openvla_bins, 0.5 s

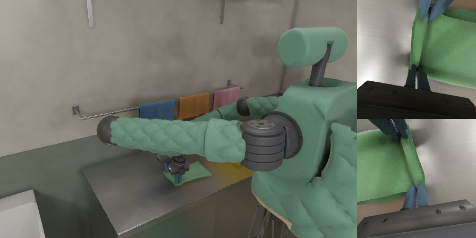R -66 309 1614, 1 94 34, -88 17 -44, 7. L -5 353 1520, -7 89 45, 88 -16 45, 6. Base. Camera 948, 3 -92 -40

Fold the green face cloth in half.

130 127 129 129 127 129 17 131 128 129 128 128 128 17 128 128 128
